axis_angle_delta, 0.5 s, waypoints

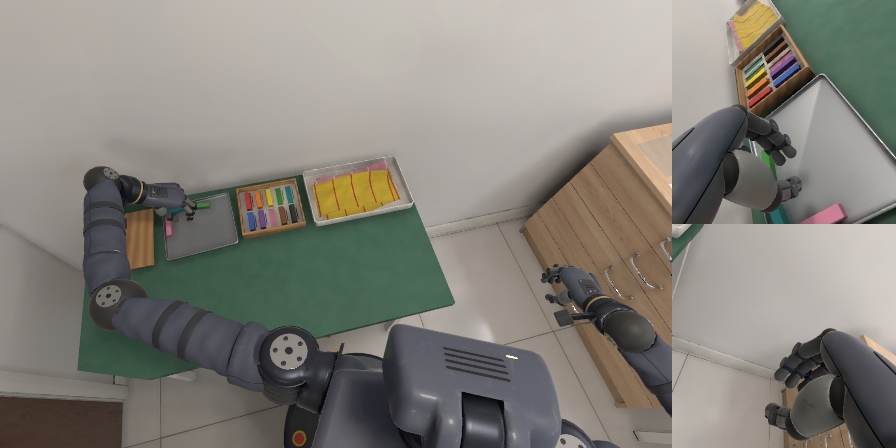R 442 -300 111, 17 4 -99, 95 25 17, 25, tips 15 27 125, 21 67 125, 4 67 125, -12 67 121, -28 69 109. L 354 672 60, 3 2 -100, -57 82 0, 19, tips 15 -30 125, 23 -64 125, 6 -64 126, -10 -40 66, -21 -39 59. Base. Camera 20 145 924, 46 11 -88, 30 -95 3

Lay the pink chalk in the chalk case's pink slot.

right gripper: 2.5; thumb: 0.0 -0.1 -0.1; index: 0.0 0.0 0.0; middle: 0.0 0.0 0.0; ring: 0.0 0.0 0.0; little: 0.0 0.0 0.0
left position: -2.0 4.6 -2.2; rotation: 0.01 -0.07 1.00 0.6; gripper: 1.9; thumb: 0.0 0.0 0.0; index: 0.0 0.0 0.0; middle: 0.0 0.0 0.0; ring: 0.0 0.0 0.0; little: 0.0 0.0 0.0
base: 0.0 0.0 0.0
